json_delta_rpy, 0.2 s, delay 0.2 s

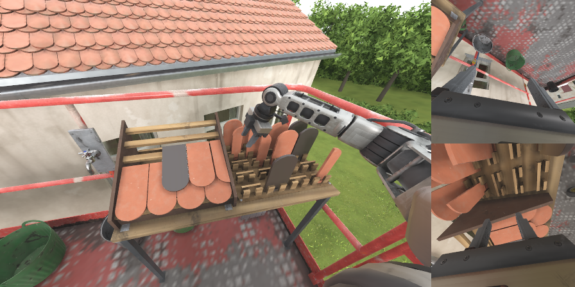R 529 -321 247, 29 16 -94, -95 16 -26, 52. L 365 425 402, 29 25 -93, -36 92 13, 110. Base. Head -21 37. Camera 121 -31 592, 75 -28 -61, -35 -94 0

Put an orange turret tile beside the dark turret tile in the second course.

{"right": {"position": {"x": 1.3, "y": -45.2, "z": 4.6}, "rotation": {"roll": 0.9, "pitch": 4.2, "yaw": 0.1}}}
